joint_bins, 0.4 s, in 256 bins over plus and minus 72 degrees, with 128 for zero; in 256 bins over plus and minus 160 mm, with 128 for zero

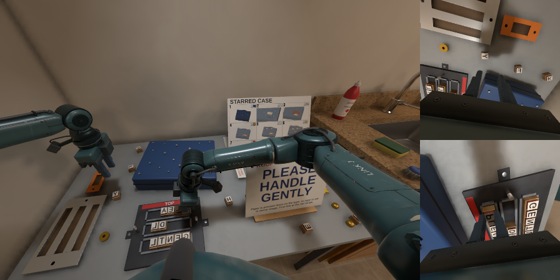R joints 76 18 -98 101 -105 69 -4, 384 31 54, 1 21 -98, -100 1 -1, 20. L joints 98 50 -107 89 96 -78 -53, 510 285 144, 0 -1 -100, 100 -1 0, 35. Torso joints 411. Base. Camera 114 -14 551, 77 -12 -62, -16 -99 0

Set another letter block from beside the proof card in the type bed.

127 127 127 127 127 127 128 0 128 128 128 128 128 128 128 80 128 128 128 128
